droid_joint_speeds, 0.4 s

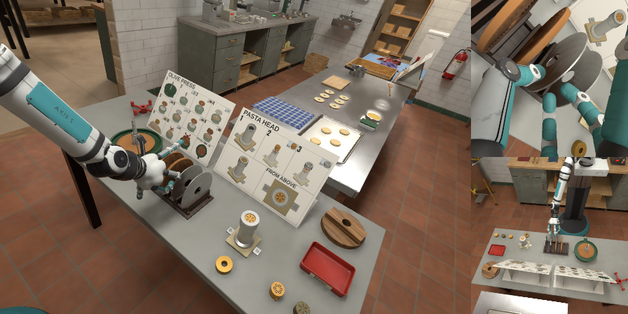R joints 29 65 85 -59 -23 133, 741 -280 155, 71 -1 -70, -10 -99 -8, 27, tips 0 -22 147, 111 -36 131, 13 17 146, -13 17 146, -113 -37 129. Torso joints 924. Base. Camera 347 -721 739, 68 37 -63, 57 -81 14

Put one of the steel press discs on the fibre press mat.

[0.01, 0.04, -0.09, -0.15, 0.07, -0.03, 0.83, 0.000, 0.000, 0.000, 0.000, 0.000, 0.000, 0.000, 0.000, 0.000, 0.000, 0.000, 0.000, 0.000, 0.000, 0.000, 0.000, 0.000, 0.000, 0.000]
